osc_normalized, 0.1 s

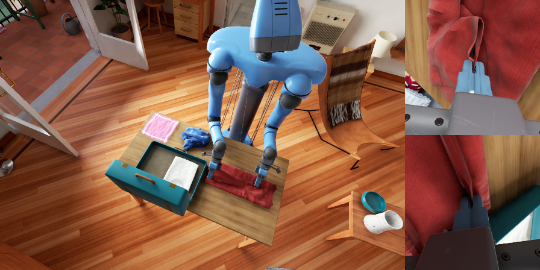R 530 -59 24, 60 0 -80, 80 0 60, 4. L 456 234 29, 64 1 -77, -77 0 -64, 3. Base. Camera 1011 34 1310, -50 -17 -85, -39 92 4

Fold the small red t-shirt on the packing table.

[-0.008, -0.002, 0.004, 0.002, 0.006, 0.000, 0.59, -0.011, 0.000, 0.009, 0.000, 0.000, 0.000, 0.56, 0.000, 0.000, 0.000]
